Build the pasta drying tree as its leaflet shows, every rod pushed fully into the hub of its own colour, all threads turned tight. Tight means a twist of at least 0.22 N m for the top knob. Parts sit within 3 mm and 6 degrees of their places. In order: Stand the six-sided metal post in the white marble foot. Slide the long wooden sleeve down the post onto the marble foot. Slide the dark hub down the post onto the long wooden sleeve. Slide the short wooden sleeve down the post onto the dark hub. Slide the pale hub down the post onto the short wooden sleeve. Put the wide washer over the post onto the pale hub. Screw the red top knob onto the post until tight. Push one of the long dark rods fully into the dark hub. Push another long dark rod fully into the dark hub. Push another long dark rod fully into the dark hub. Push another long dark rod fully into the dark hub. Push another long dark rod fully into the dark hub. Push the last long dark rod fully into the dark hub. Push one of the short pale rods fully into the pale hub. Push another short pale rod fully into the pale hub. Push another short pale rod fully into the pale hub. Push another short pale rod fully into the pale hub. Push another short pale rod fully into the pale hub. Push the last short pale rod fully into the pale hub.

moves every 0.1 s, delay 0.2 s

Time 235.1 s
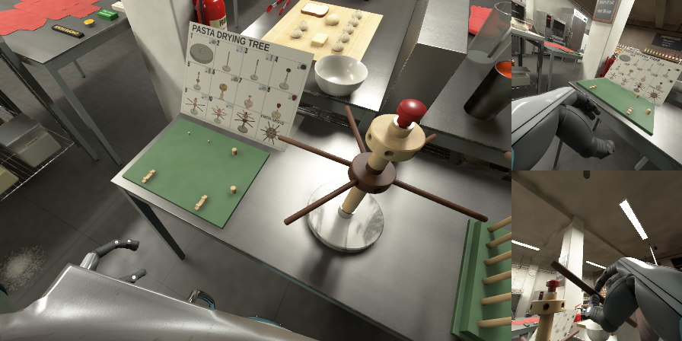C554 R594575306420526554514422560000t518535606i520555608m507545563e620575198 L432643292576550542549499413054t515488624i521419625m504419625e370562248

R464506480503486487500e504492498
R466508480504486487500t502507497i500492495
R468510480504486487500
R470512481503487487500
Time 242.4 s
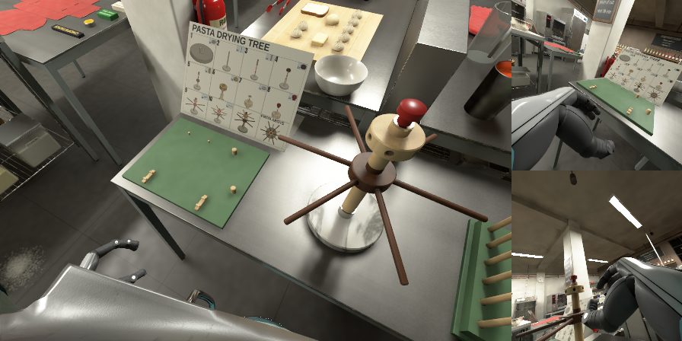C554 R607592269415513550532436570013t518527607i517567608m507544574e611571175 L432643292576550542549499413054t515488624i521419625m504419625e370562249

R524529475491509514500e488507492
R519531477491510513500e487509493
R515532480490510513500e488508494
R511533484490510513500
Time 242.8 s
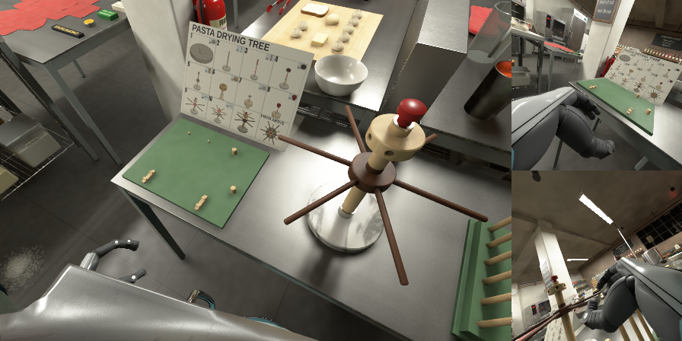C554 R618604258421504561553454571013t518527607i517567608m507544574e606573171 L432643292576550542549499413054t515488624i521419625m504419625e370562249

R507534488491510512500
R502533492491511512500
R498533494490511512500
R496533496490511512500
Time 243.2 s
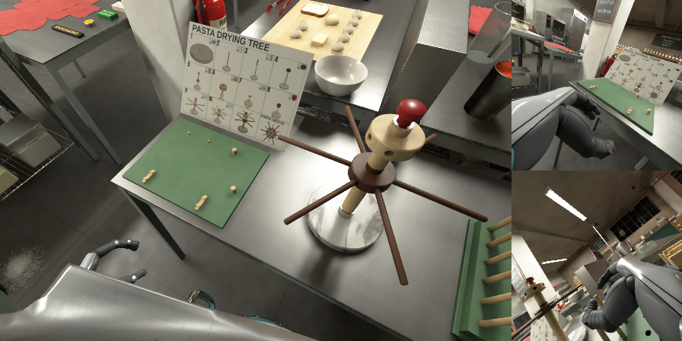C554 R622618253431499573571476566013t518527607i517567608m507544574e601578170 L432643292576550542549499413054t515488624i521419625m504419625e370562248

R494532499490510511500
R490523507492508508500
R486514515495505505500
R490506513
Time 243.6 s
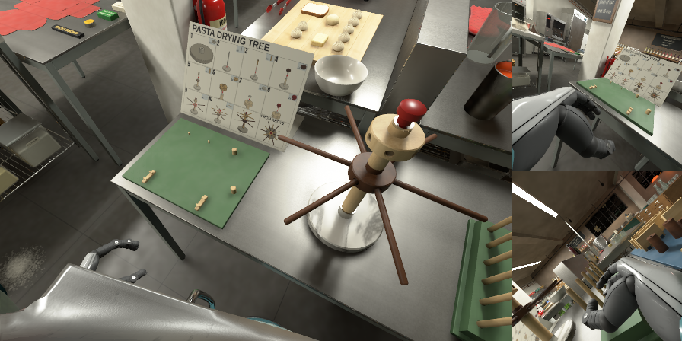C554 R619631254443499582582497557013t518527607i517567608m507544574e595581168 L432643292576550542549499413054t515488624i521419625m504419625e370562248

hold
hold
hold
hold
R494500508499500500500
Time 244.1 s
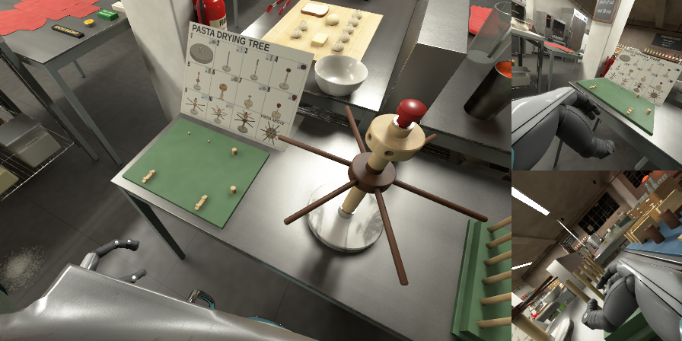C554 R617632257444500583583499556013t518527607i517567608m507544574e594583168 L432643292576550542549499413054t515488624i521419625m504419625e370562249

R490500516
R489500517500500499500
R491500514
R494500508
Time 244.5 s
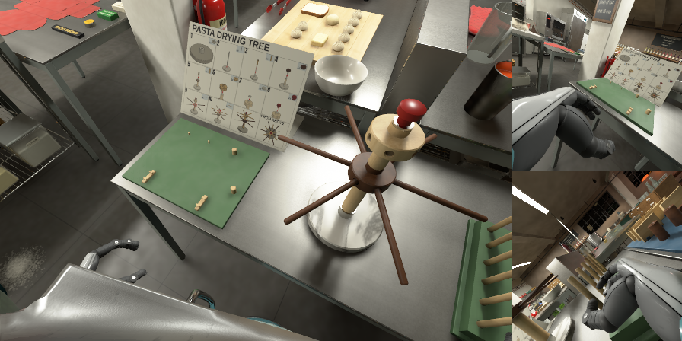C554 R614633262444500583583499556013t518527607i517567608m507544574e593584169 L432643292576550542549499413054t515488624i521419625m504419625e370562248

hold
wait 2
Rt500505500i501495500
hold
Ri500495500
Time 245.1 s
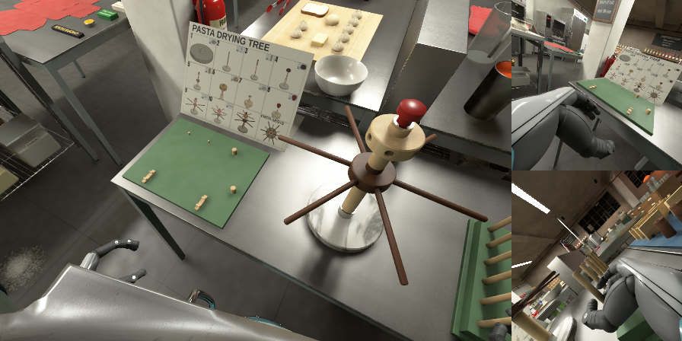C554 R612633264444501583583499556013t518527607i517567608m507544574e592585169 L432643292576550542549499413054t515488624i521419625m504419625e370562248

Rt500502500i500495500
Ri500495500
Rt500502500i501494500
Rt500503500i501494500
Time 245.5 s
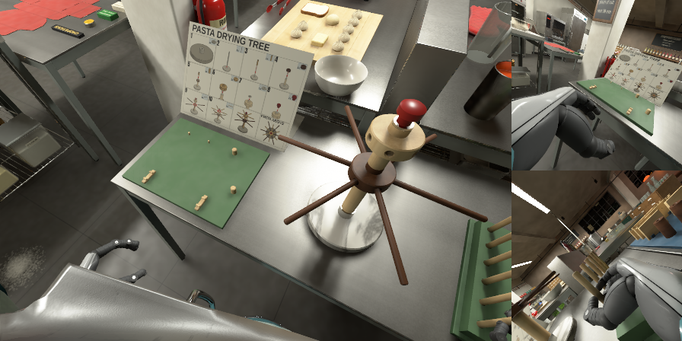C554 R612633264444501583583499556004t518532607i518560608m507544574e592585169 L432643292576550542549499413054t515488624i521419625m504419625e370562248

Rt500500499i500499499
Rt500502498i500497498m499500499
Rt501506496i501495496m500500497
Rt501508496i501493496
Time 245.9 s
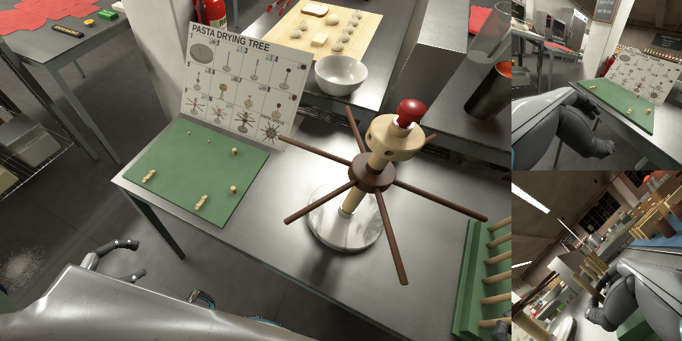C554 R612633264444501583583499556002t517532607i518556608m507544574e592585169 L432643292576550542549499413054t515488624i521419625m504419625e370562248

Rt501506497m500500497
R500495500t501507497i502492496m500500497
R500485500m500500497
R499476500m500500497
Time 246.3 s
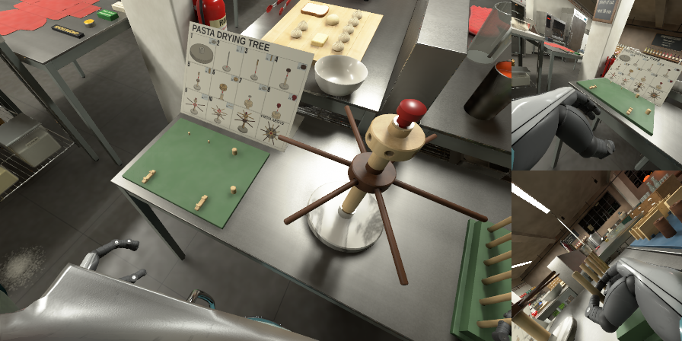C554 R612632264444501583583499556000t518534605i519556608m507544570e592584169 L432643292576550542549499413054t515488624i521419625m504419625e370562248

R498472499m500500497
R489470498504499499500
R474469497509497496500m500500497
R463469496513496494500
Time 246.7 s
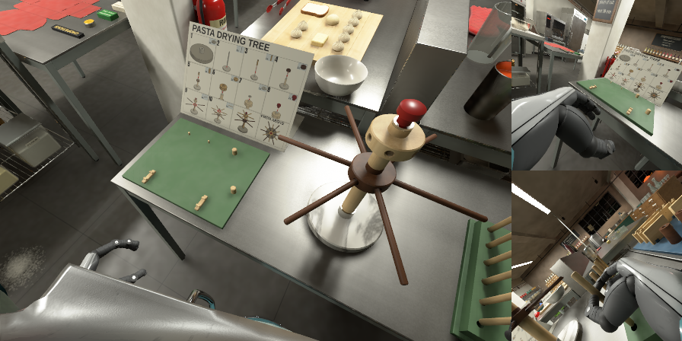C554 R611622264444501583583498556000t518535606i520556608m507544566e592578163 L432643292576550542549499413054t515488624i521419625m504419625e370562248

R459469496515496493500e475503489
R459468497515495493500m500501498e477503491
R458468497514494493500
R458468498514493493500
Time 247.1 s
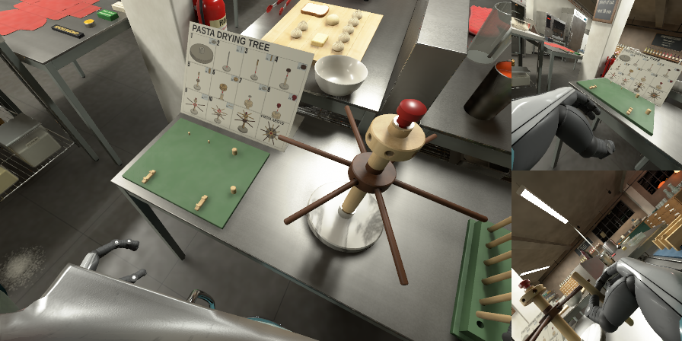C554 R595608262439491579579480558000t518535606i520556608m507544564e583578158 L432643292576550542549499413054t515488624i521419625m504419625e370562248

R458468500513492493500
R458468502513491492500
R458469503512490492500
R459469505512489491500
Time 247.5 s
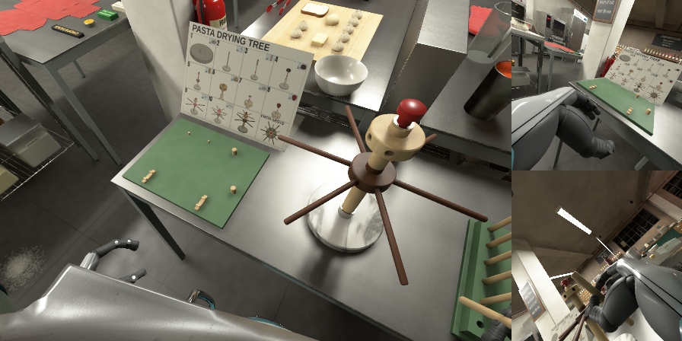C554 R577594261430483570569461560001t518535606i520556608m507545563e579578156 L432643292576550542549499413054t515488624i521419625m504419625e370562249

R460470507511488490500
R462472509510487489500e516508512
R465475512508487489500
R468477514507487488500
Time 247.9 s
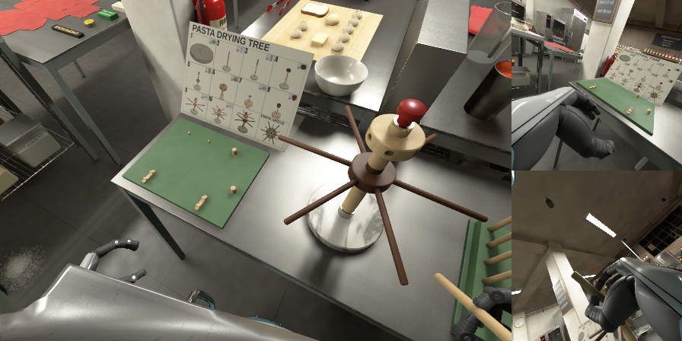C554 R558580263418483554552441562001t518535606i520556608m507545563e583580159 L432643292576550542549499413054t515488624i521419625m504419625e370562249

R471479515507488487500
R474482516506488486500
R477484518506488486500
R480486520505489486500
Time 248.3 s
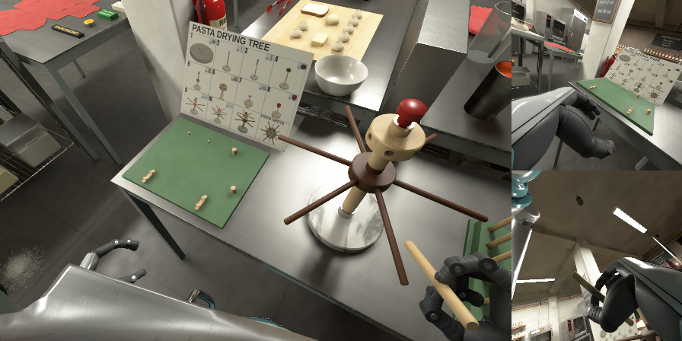C554 R544571268407494537529427562001t518535606i520556608m507545563e595584171 L432643292576550542549499413054t515488624i521419625m504419625e370562249

R482489521505490485500
R484491521505490485500
R487492522504490485500
R489493523504490485500
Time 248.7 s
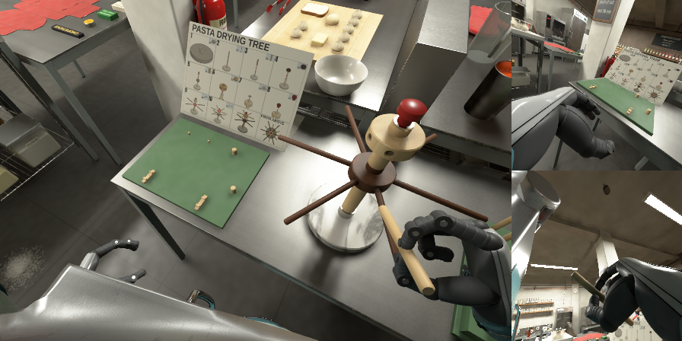C554 R535566276403512521502418558001t518535606i520556608m507545563e611585192 L432643292576550542549499413054t515488624i521419625m504419625e370562249

R491495524505490484500
R493496525505491484500e516485552
R494497525505491484500
R495498525505491484500
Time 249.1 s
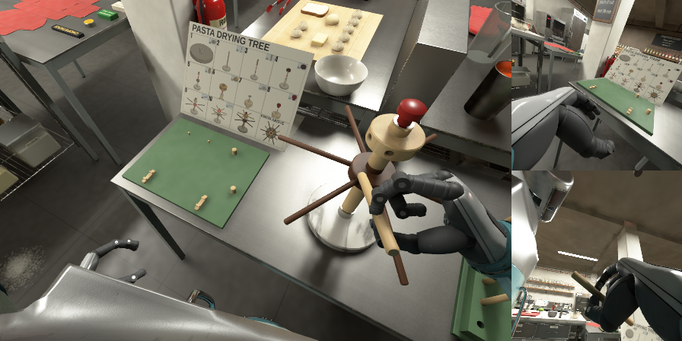C554 R530564284406533507475417549001t518535606i520556608m507545563e620579215 L432643292576550542549499413054t515488624i521419625m504419625e370562249

R496499525505491484500
R497499525505491485500
R498500524506491485500
R499501524506491485500
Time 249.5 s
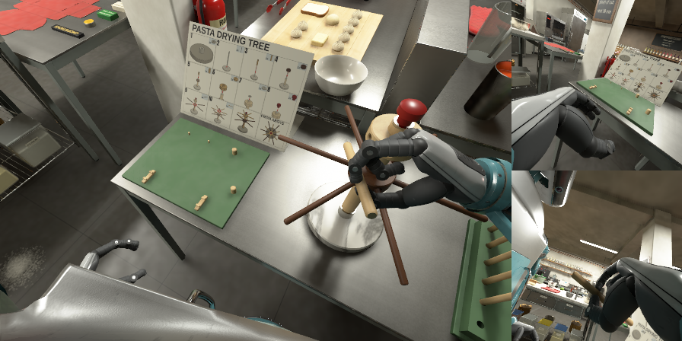C554 R528564295415553498450422538001t518535606i520556608m507545563e622573235 L432643292576550542549499413054t515488624i521419625m504419625e370562248

R499502524506491484500
R500502524506491484500
R501503524506491485500t502507497
R502504524506491485500
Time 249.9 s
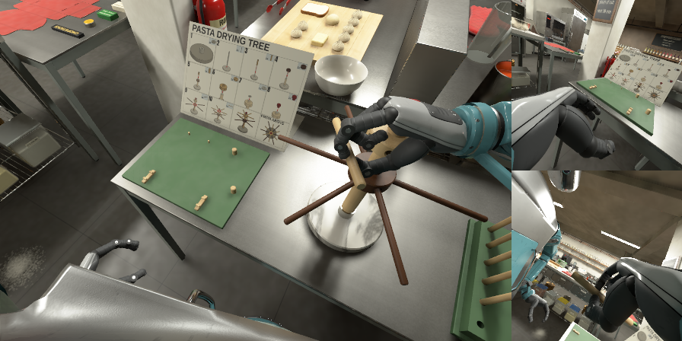C554 R527566305430571492429433522001t518535606i520556608m507545563e618566252 L432643292576550542549499413054t515488624i521419625m504419625e370562248

R502505524506491485500
R502505524506491485500
R503505524507491485500
R504505524507491484500
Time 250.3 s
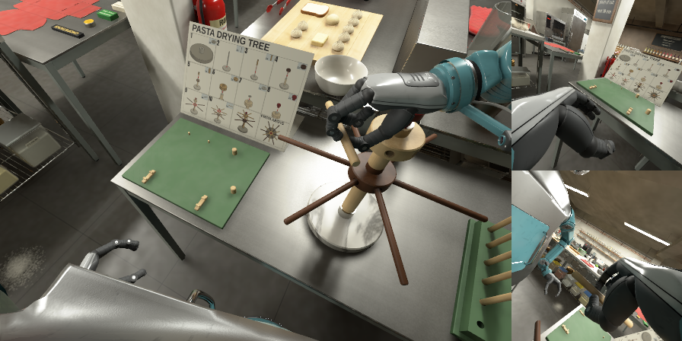C554 R529568315449585490414449506001t519534606i520556608m507545563e610559266 L432643292576550542549499413054t515488624i521419625m504419625e370562248

R504506524506491484500
R504507524506491485500
R505507524506490485500
R506507523507490485500
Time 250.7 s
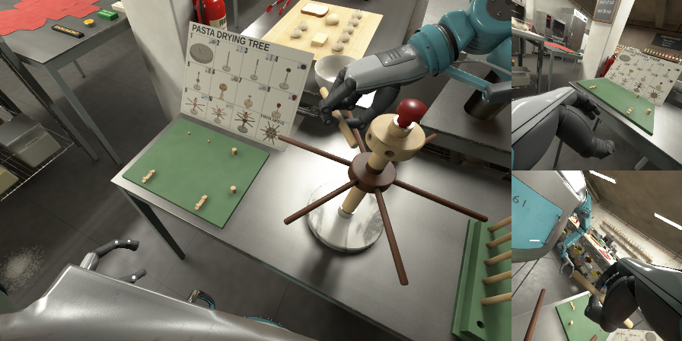C554 R531571326471595493405470489001t519534606i520555608m507545563e601550277 L432643292576550542549499413054t515488624i521419625m504419625e370562249

R506508523507491484500
R506509523507491484500
R506509524506490485500
R507509524506490485500
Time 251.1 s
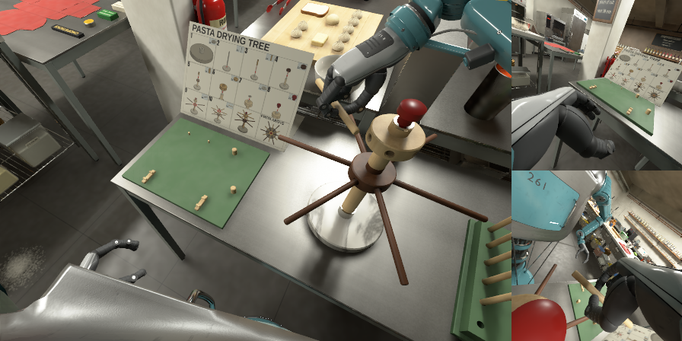C554 R535575336494600500404494474001t519534606i520555608m507545563e589542285 L432643292576550542549499413054t515488624i521419625m504419625e370562249

R507509523507491485500
R507510523507491484500
R507510523506491484500
R509508516506492486500
